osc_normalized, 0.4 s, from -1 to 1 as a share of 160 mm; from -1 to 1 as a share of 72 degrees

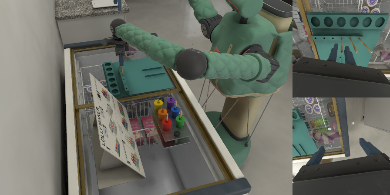R 631 -555 273, 0 0 -100, 0 -100 0, 110. L 729 -110 132, 0 0 -100, -29 -96 0, 22. Base. Camera 967 1026 906, -24 -70 -67, -95 32 0

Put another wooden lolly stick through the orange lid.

[0.000, 0.000, 0.000, 0.000, 0.000, 0.000, -1.00, 0.003, 0.002, 0.002, 0.000, 0.000, 0.000, 1.00, 0.000, 0.000, 0.000]
